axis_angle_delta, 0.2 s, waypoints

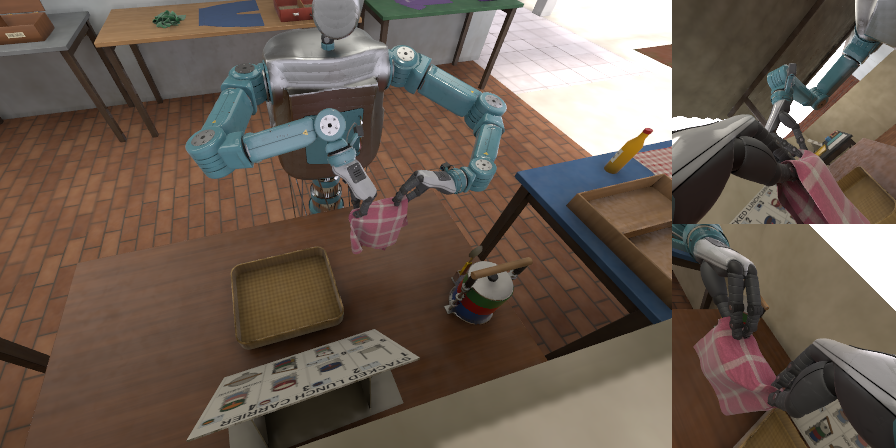R 500 -33 1094, 0 0 -100, 94 35 0, 0, tips 17 34 124, 22 49 125, 3 46 125. L 492 76 1092, 4 -78 -63, -4 62 -78, 0, tips 14 -37 126, 21 -50 126, 6 -52 127. Base. Camera 958 -230 1664, -59 17 -79, 27 96 1

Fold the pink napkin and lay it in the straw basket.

right position: 0.0 0.0 0.0; rotation: 0.86 0.48 0.17 0.8; thumb: 0.2 2.7 -1.1; index: -0.4 -1.8 -0.9; middle: 0.2 -0.6 -0.5
left position: 0.0 0.2 -0.1; rotation: -1.00 -0.04 0.00 14.2; thumb: 0.5 -3.3 -1.4; index: -0.2 2.0 -0.9; middle: -0.1 1.1 -0.6
base: 0.0 0.0 0.0
